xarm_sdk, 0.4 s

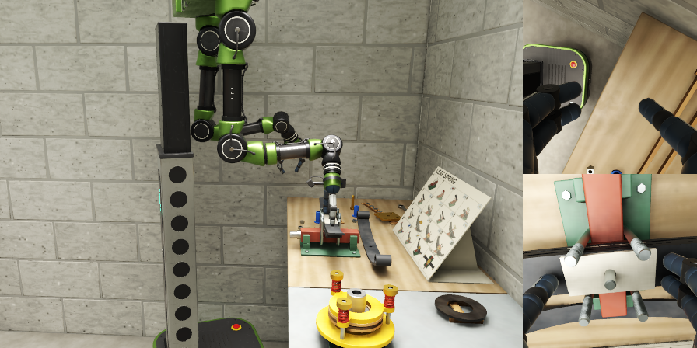R 376 -358 964, 1 2 -100, 33 94 2, 99, tips 0 -59 145, 12 57 147, -12 57 147. L 411 151 1016, -5 19 -98, 100 2 -5, 54, tips 0 36 145, 12 -35 147, -12 -35 147. Base. Camera -249 -1615 1435, 28 93 -23, 96 -28 1
right.set_servo_cartesian([376.3, -357.9, 964.1, 178.7, 0.2, 160.8])
right.set_gripper_position(664)
right.move_thumb(0.0, -58.8, 145.4)
right.move_index(11.5, 57.0, 146.6)
right.move_middle(-11.5, 56.8, 146.5)
left.set_servo_cartesian([411.3, 150.5, 1016.4, -177.3, -11.2, 90.7])
left.set_gripper_position(362)
left.move_thumb(0.0, 36.2, 145.5)
left.move_index(11.5, -34.6, 146.5)
left.move_middle(-11.5, -34.7, 146.6)
base.move(0.0, 0.0, 0.0)

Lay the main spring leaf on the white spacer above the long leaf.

right.set_servo_cartesian([376.2, -357.2, 970.5, 178.7, 0.2, 160.8])
right.set_gripper_position(694)
right.move_thumb(0.0, -61.2, 145.3)
right.move_index(11.5, 59.6, 146.5)
right.move_middle(-11.5, 59.4, 146.4)
left.set_servo_cartesian([411.3, 150.6, 1016.4, -177.3, -11.2, 90.7])
left.set_gripper_position(367)
left.move_thumb(0.0, 37.0, 145.1)
left.move_index(11.5, -34.9, 146.6)
left.move_middle(-11.5, -35.0, 146.6)
base.move(0.0, 0.1, 0.0)
